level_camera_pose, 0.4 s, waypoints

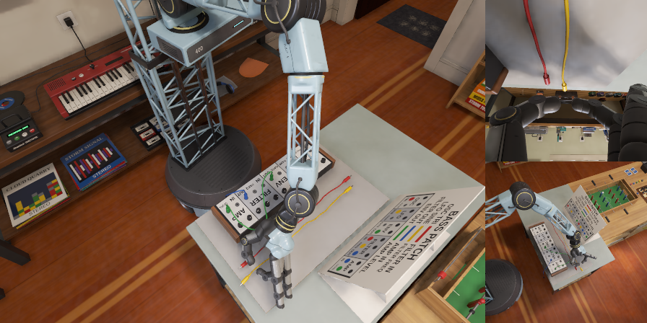R -18 924 256, -48 77 -43, 65 -2 -76, 18, tips 0 -22 158, 30 117 164, 0 19 160, -30 124 157. Base. Camera 1787, -5 82 57, 100 6 0
R495731314452577457565498424018t500500500i500500500m500500500r500500500 B500500500

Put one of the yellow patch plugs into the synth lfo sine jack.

R498740319463579451575494434018i500505495m500501500
